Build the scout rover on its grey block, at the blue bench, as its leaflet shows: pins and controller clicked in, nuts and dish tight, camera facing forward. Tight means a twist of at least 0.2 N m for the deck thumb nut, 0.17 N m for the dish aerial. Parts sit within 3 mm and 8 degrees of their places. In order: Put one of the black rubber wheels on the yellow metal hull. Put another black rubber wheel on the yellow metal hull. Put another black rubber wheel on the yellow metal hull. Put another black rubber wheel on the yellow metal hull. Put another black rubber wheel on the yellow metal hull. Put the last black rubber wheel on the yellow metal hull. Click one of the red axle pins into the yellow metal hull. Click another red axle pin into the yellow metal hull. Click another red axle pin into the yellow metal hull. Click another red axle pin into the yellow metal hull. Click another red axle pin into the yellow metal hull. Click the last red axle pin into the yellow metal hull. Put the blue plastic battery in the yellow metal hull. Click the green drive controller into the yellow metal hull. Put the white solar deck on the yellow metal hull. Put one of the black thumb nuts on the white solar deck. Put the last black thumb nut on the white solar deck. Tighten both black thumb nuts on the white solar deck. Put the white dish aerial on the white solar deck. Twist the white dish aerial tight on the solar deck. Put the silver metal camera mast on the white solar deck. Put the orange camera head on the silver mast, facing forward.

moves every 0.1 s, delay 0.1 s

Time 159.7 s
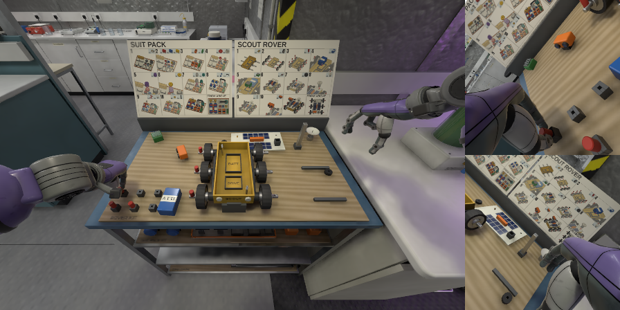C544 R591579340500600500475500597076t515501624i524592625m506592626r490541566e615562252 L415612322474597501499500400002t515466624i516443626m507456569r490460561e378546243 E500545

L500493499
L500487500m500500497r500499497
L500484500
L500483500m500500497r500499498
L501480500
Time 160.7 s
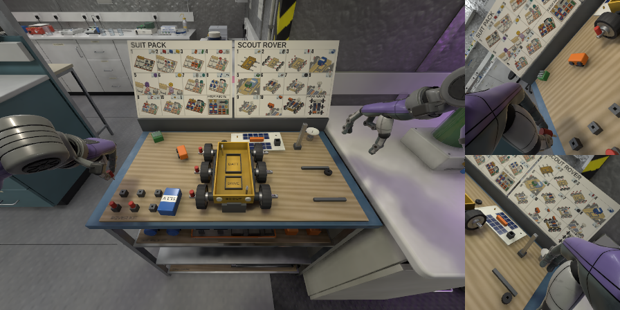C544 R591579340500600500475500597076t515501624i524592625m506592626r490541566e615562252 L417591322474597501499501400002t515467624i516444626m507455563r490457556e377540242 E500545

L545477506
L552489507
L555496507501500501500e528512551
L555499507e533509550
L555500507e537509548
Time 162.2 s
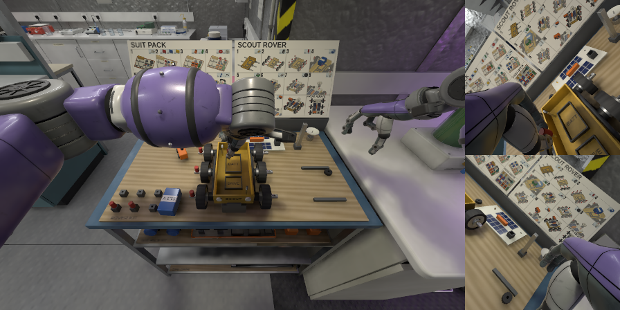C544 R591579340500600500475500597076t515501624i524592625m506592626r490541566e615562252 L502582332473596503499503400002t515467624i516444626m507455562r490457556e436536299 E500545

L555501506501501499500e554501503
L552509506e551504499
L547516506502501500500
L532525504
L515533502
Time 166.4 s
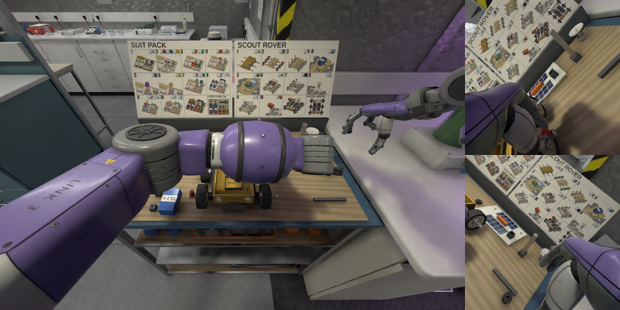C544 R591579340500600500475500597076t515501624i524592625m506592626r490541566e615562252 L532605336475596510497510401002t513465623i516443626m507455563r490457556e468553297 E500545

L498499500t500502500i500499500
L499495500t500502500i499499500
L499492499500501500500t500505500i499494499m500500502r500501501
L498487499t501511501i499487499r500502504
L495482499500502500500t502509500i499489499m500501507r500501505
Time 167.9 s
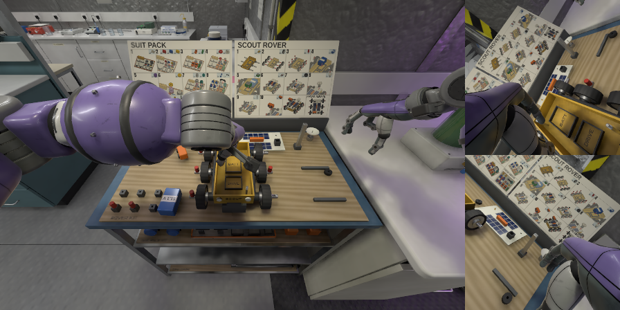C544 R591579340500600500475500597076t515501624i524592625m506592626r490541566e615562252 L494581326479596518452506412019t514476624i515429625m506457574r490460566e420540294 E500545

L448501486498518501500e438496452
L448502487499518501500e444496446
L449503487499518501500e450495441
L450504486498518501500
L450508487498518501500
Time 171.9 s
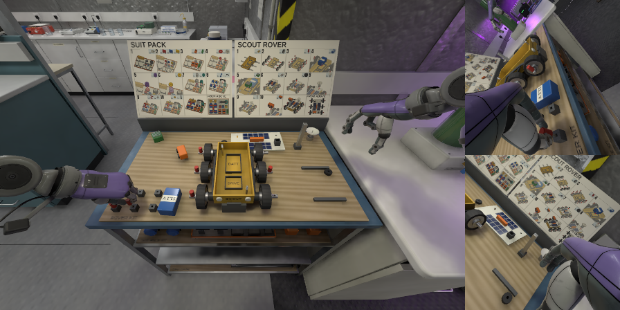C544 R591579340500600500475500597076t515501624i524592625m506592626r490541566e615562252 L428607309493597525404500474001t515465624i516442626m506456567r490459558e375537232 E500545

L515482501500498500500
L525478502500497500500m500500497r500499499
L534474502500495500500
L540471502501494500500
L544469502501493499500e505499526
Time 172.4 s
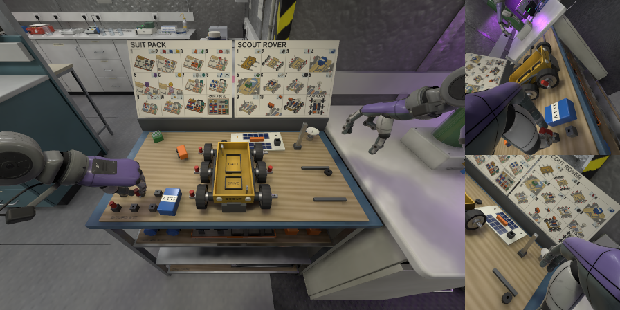C544 R591579340500600500475500597076t515501624i524592625m506592626r490541566e615562252 L440595310491597524405499468001t515465624i516442626m506456563r490458556e375537235 E500545

L548471502500491499500e509498536
L550475502500489499500e515498545
L553482502500486499500e521499553
L553488502500483499500
L553493502501481499500
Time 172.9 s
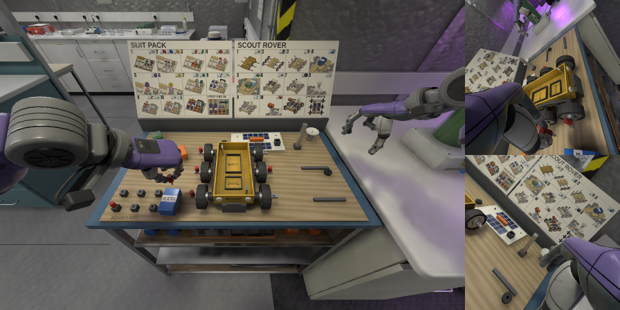C544 R591579340500600500475500597076t515501624i524592625m506592626r490541566e615562252 L466583310487596523413500450001t515465624i516442626m506456563r490458556e381536255 E500545

L551497502501480499500
L549500502500480499500e554503558
L549500502500480499500e561501553
L549500502501480499500e567501546
L549499502501481500500
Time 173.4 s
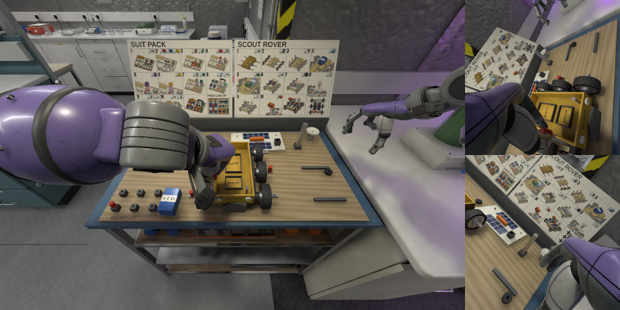C544 R591579340500600500475500597076t515501624i524592625m506592626r490541566e615562252 L493581311481597518437502422001t515465624i516442626m506456563r490458556e407538287 E500545

L549500502501481500500
L549501502501481499500e572499520
L548502501500480499500e569487513
L545503502501481500500t502490497i501510497m500499500r500499499e564483507
L541508502501481500500e559494501
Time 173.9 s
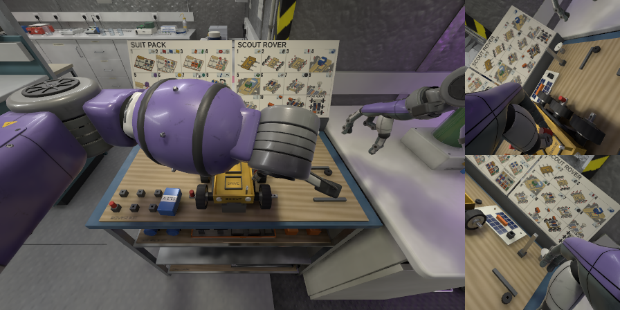C544 R591579340500600500475500597076t515501624i524592625m506592626r490541566e615562252 L518582312476597510469502405001t515465624i516442626m506456563r490458556e445536301 E500545

L535515502501482499500
L523525501501484499500
L511532501501487499500
L505530500500492499500
L502522500500497500500
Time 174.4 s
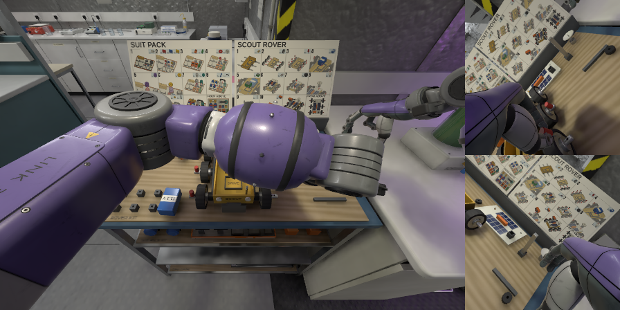C544 R591579340500600500475500597076t515501624i524592625m506592626r490541566e615562252 L531593313475597504498504400002t516465624i516442626m506455563r490457556e468541299 E500545

L500511500
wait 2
L500500500
hold
L500502500
L499504501
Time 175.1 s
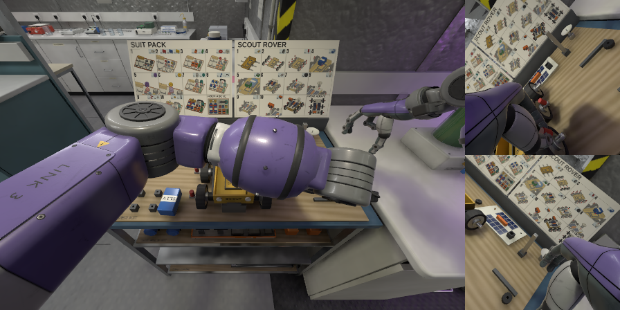C544 R591579340500600500475500597076t515501624i524592625m506592626r490541566e615562252 L531598313474597504499504400002t516465624i516442626m506455563r490457556e469544298 E500545

L499505501500499500500
L500505500
L500505500e501499500
L500505500
L500505500
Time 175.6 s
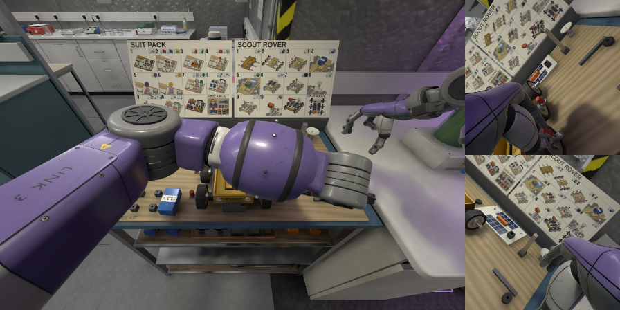C544 R591579340500600500475500597076t515501624i524592625m506592626r490541566e615562252 L531600313475597504499504400002t516465624i516442626m506455563r490457556e469545298 E500545

L500506500e499509499
L500506500e499513498
L499507500e499513498
hold
hold
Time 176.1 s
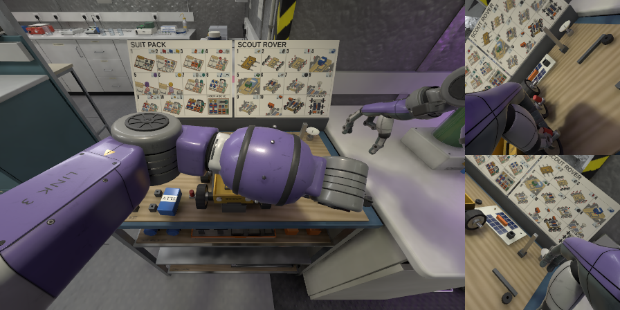C544 R591579340500600500475500597076t515501624i524592625m506592626r490541566e615562252 L531602313474597504499504400002t516465624i516442626m506455563r490457556e469549298 E500545

L500500500
hold
hold
hold
hold
hold
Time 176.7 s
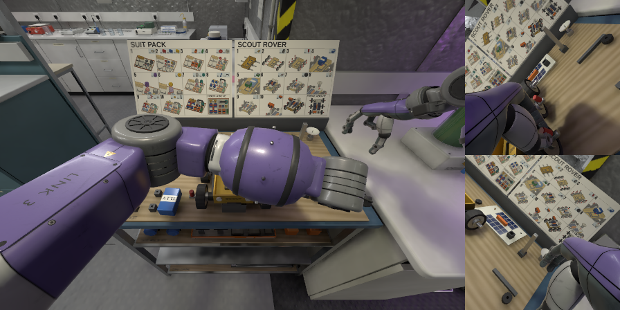C544 R591579340500600500475500597076t515501624i524592625m506592626r490541566e615562252 L531602313474597504499504400002t516465624i516442626m506455563r490457556e469549298 E500545

L500502500t501488496i502514495r500500501
L500504499501501500500t502479492i504522490m500500501r500501501
L500505499t503473488i506528486
L499506499501500500500
L499507499501500500500i504528486r500499499
L500508499m500500499e500509498
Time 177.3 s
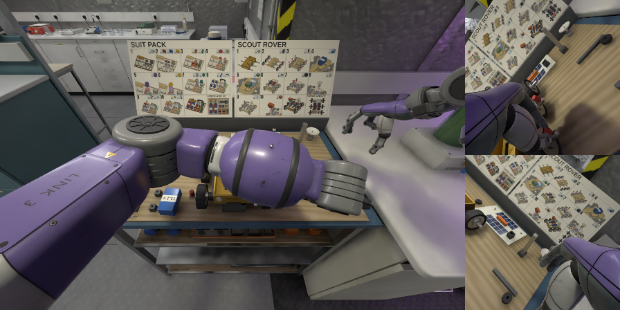C544 R591579340500600500475500597076t515501624i524592625m506592626r490541566e615562252 L531603313475597505499505400000t515464624i516443625m506455563r490458557e469549298 E500545

L499509499501501501500t505473489e499513497
L499509499e499513497
L499506499501500500500
hold
hold
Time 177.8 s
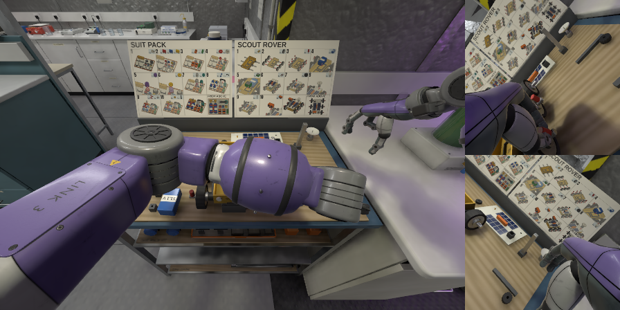C544 R591579340500600500475500597076t515501624i524592625m506592626r490541566e615562252 L532604313474596508498507400000t514464624i516443625m506455563r490456556e469553297 E500545

L499505500t504480492i504521491
L499503500t501493498i501507498
L499501500t500501500i500499500
L499499500t500501500i500499500
L499497500t500502500i500499500
L499494500t500502500i500499500
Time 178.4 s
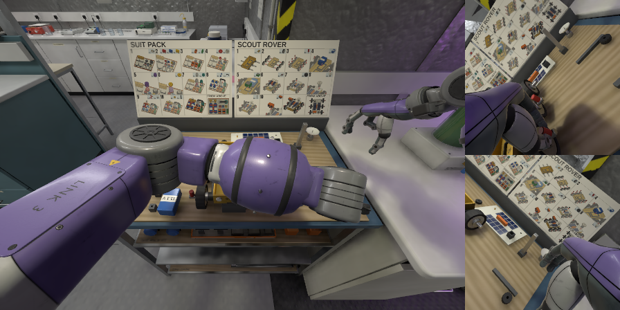C544 R591579340500600500475500597076t515501624i524592625m506592626r490541566e615562252 L531604312475596508498507400003t514466624i516440626m506455563r490456556e469553297 E500545

L499487500t500505500i499495499m500500502r500501502
L496481500t500510500i499488499r500501505
L485480500499500500500t501509500i500490499m500501507r500501505
L473482500i500494500m500503506r500501505e475483507
L460488499498500501500m500501507r500501505e464472509
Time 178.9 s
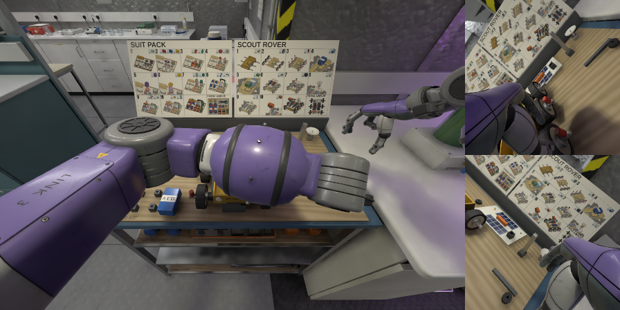C544 R591579340500600500475500597076t515501624i524592625m506592626r490541566e615562252 L527596312475597507498507400018t515475624i515430625m506456567r490458560e466550298 E500545

L452494499m500500505r500501504e457464507
L447499498498499500500m500500502r500501503e452464503
L446500498498499500500m500500502r500501502e449474498
L446500498e447487493
L446500499e446494488
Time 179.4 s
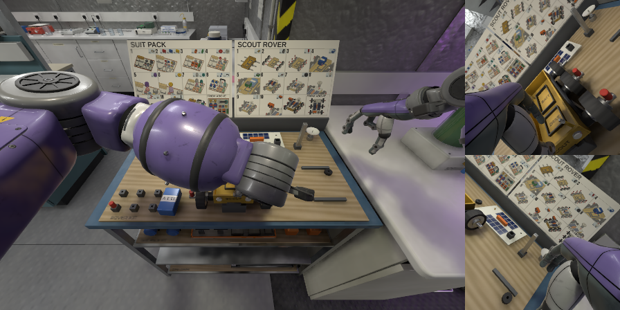C544 R591579340500600500475500597076t515501624i524592625m506592626r490541566e615562252 L504593312475597505498505400019t515477624i515429625m506457573r490459565e443535300 E500545

L446500499498499501500e445496483
L447500499e445496478
L446500499e445495473
L446501498498500500500e446494467
L447501498
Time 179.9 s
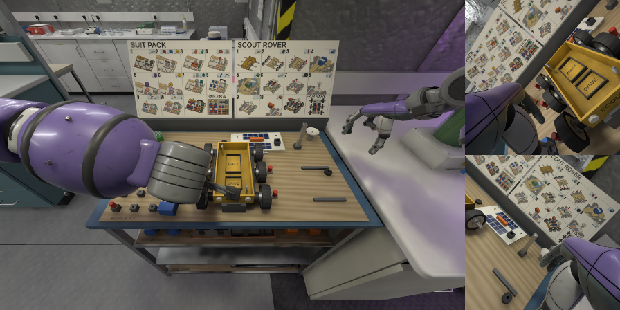C544 R591579340500600500475500597076t515501624i524592625m506592626r490541566e615562252 L475593311474597503499503400019t515477624i515429625m506457574r490460566e413532290 E500545

L447501499
L447503499499499501500
L446505498
L448508498499500500500e466504445
L447510498e470503442
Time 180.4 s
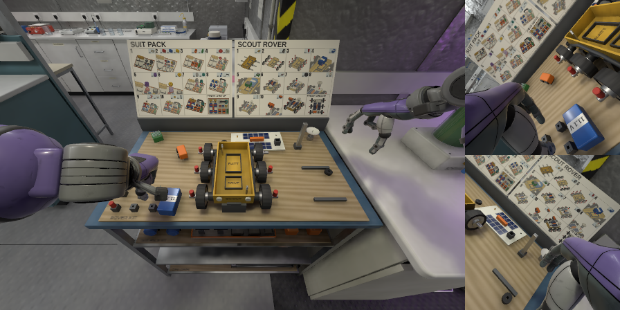C544 R591579340500600500475500597076t515501624i524592625m506592626r490541566e615562252 L444595310474596501499500400019t515477624i515429625m506457574r490460566e387532266 E500545

L447511499
L450512499
L458513498
L466515499
L480516500
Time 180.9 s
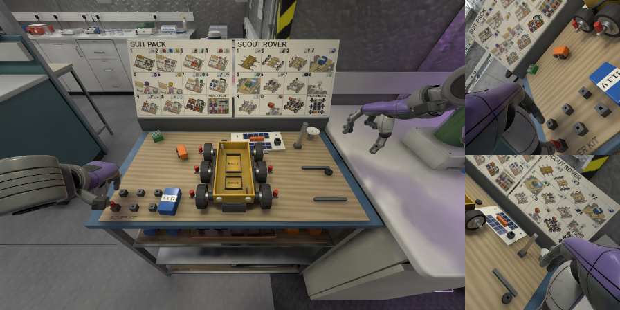C544 R591578340500600500475500597076t515501624i524592625m506592626r490541566e615562252 L421600309474597500499500400019t515477624i515429625m506457574r490460566e376535238 E500545

L491516500
L497511500
hold
hold
hold
L501505500499499500500t500496500i500504500
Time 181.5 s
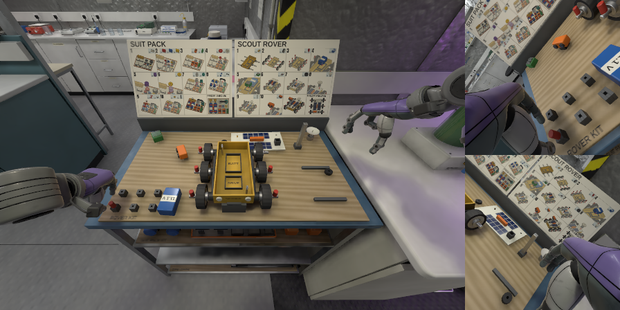C544 R591578340500600500475500597076t515501624i524592625m506592626r490541566e615562252 L415606309474597500499500400019t515477624i515429625m506457574r490460566e375536234 E500545

L501511500
L501513500t500496500i500504500
L501511499t500497500i500504500
L500507499t500497500i500504500
Lt500497500i500504500
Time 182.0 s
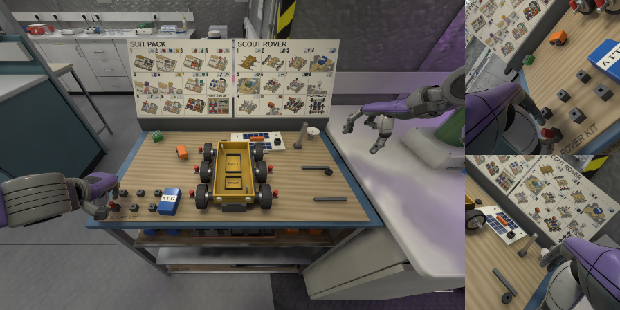C544 R591578340500600500475500597076t515501624i524592625m506592626r490541566e615562252 L415611309474597499500499400012t515472624i515433625m506457574r490460566e375537237 E500545

Lt500497500i500504500
Lt500497500i500504500
Lt500497500i500505500
Lt499497500i500505500
Lt500497500i501505500
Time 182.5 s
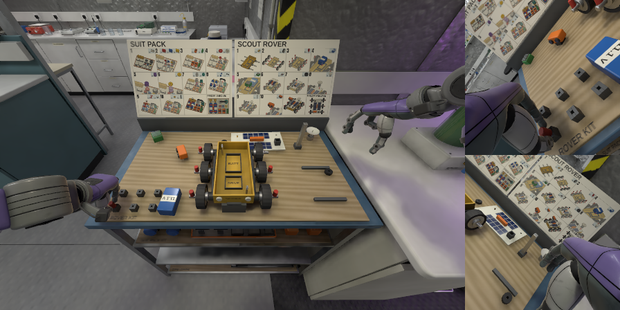C544 R591578340500600500475500597076t515501624i524592625m506592626r490541566e615562252 L415612309474597499500499400006t515468624i516439625m506457574r490460566e375537237 E500545

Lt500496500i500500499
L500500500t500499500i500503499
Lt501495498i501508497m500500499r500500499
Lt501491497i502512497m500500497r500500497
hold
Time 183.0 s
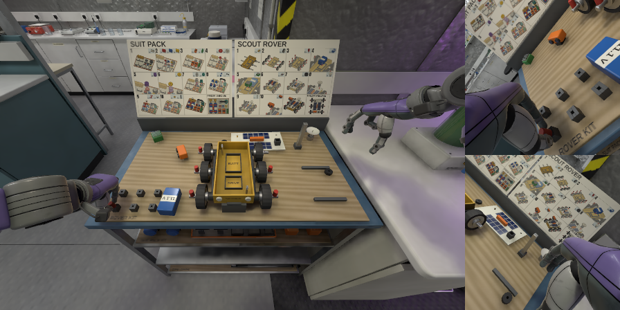C544 R591578340500600500475500597076t515501624i524592625m506592626r490541566e615562252 L415612309474597499500499400002t515466624i516442625m506457574r490460566e375537237 E500545

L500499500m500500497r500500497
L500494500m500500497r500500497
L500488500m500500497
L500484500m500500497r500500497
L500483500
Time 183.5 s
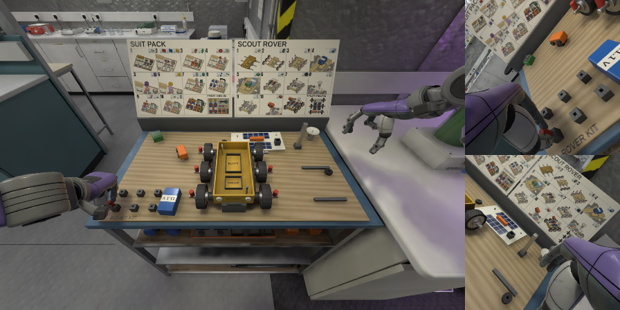C544 R591578340500600500475500597076t515501624i524592625m506592626r490541566e615562252 L415609309474597499500499400002t515466624i516443626m506457569r490460561e375537236 E500545

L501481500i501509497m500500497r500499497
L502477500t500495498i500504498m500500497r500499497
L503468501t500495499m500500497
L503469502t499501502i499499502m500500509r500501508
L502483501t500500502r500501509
